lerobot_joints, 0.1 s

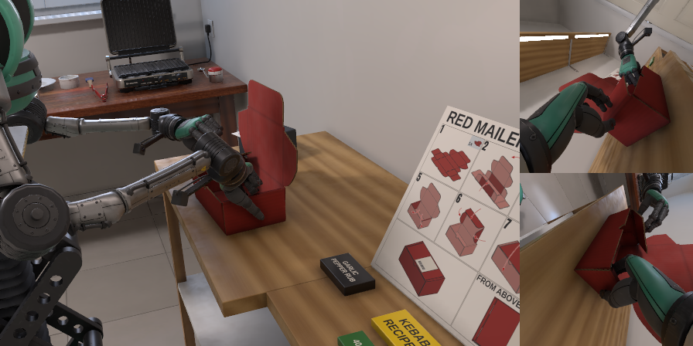R joints 12 31 -23 102 58 -57 -84, 482 -132 31, 53 0 -85, -3 100 -2, 3, tips 12 35 124, 22 54 122, 9 54 123, -10 44 55, -22 42 50. L joints 1 24 -11 94 114 -50 -113, 464 89 87, 55 -59 -59, -5 68 -73, 22, tips 15 -29 124, 24 -67 126, 6 -65 126, -10 -40 66, -22 -39 59. Torso joints 306. Base. Camera 199 -1184 543, 25 90 -36, 95 -30 -8
{"right_j1.pos": 12.1, "right_j2.pos": 31.5, "right_j3.pos": -23.1, "right_j4.pos": 101.5, "right_j5.pos": 58.2, "right_j6.pos": -56.7, "right_j7.pos": -83.6, "right_grip.pos": 4, "right_thumb_x.pos": 12.1, "right_thumb_y.pos": 35.4, "right_thumb_z.pos": 123.9, "right_index_x.pos": 22.1, "right_index_y.pos": 53.7, "right_index_z.pos": 122.3, "right_middle_x.pos": 8.5, "right_middle_y.pos": 53.9, "right_middle_z.pos": 122.5, "right_ring_x.pos": -9.9, "right_ring_y.pos": 43.9, "right_ring_z.pos": 55.2, "right_little_x.pos": -22.4, "right_little_y.pos": 41.6, "right_little_z.pos": 50.4, "left_j1.pos": 1.0, "left_j2.pos": 24.4, "left_j3.pos": -11.0, "left_j4.pos": 94.1, "left_j5.pos": 113.7, "left_j6.pos": -50.5, "left_j7.pos": -113.1, "left_grip.pos": 23, "left_thumb_x.pos": 15.2, "left_thumb_y.pos": -29.1, "left_thumb_z.pos": 124.1, "left_index_x.pos": 24.2, "left_index_y.pos": -66.8, "left_index_z.pos": 126.0, "left_middle_x.pos": 6.5, "left_middle_y.pos": -65.1, "left_middle_z.pos": 125.6, "left_ring_x.pos": -9.8, "left_ring_y.pos": -40.1, "left_ring_z.pos": 65.9, "left_little_x.pos": -21.6, "left_little_y.pos": -39.1, "left_little_z.pos": 59.4, "t1.pos": 305.9, "forward.pos": 0.0, "left.pos": 0.0, "turn_left.pos": 0.0}

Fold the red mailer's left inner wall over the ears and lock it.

{"right_j1.pos": 12.2, "right_j2.pos": 31.2, "right_j3.pos": -23.4, "right_j4.pos": 100.6, "right_j5.pos": 58.5, "right_j6.pos": -56.7, "right_j7.pos": -84.0, "right_grip.pos": 0, "right_thumb_x.pos": 18.6, "right_thumb_y.pos": 66.5, "right_thumb_z.pos": 109.8, "right_index_x.pos": 21.2, "right_index_y.pos": 46.2, "right_index_z.pos": 119.1, "right_middle_x.pos": 5.5, "right_middle_y.pos": 42.2, "right_middle_z.pos": 116.7, "right_ring_x.pos": -9.9, "right_ring_y.pos": 43.6, "right_ring_z.pos": 55.4, "right_little_x.pos": -22.1, "right_little_y.pos": 41.7, "right_little_z.pos": 50.4, "left_j1.pos": 2.2, "left_j2.pos": 27.5, "left_j3.pos": -14.6, "left_j4.pos": 97.2, "left_j5.pos": 106.8, "left_j6.pos": -46.0, "left_j7.pos": -107.6, "left_grip.pos": 22, "left_thumb_x.pos": 15.2, "left_thumb_y.pos": -28.8, "left_thumb_z.pos": 124.6, "left_index_x.pos": 23.7, "left_index_y.pos": -65.3, "left_index_z.pos": 125.4, "left_middle_x.pos": 6.4, "left_middle_y.pos": -65.3, "left_middle_z.pos": 125.3, "left_ring_x.pos": -10.3, "left_ring_y.pos": -40.1, "left_ring_z.pos": 66.0, "left_little_x.pos": -21.4, "left_little_y.pos": -39.1, "left_little_z.pos": 59.9, "t1.pos": 305.6, "forward.pos": 0.0, "left.pos": 0.0, "turn_left.pos": 0.0}
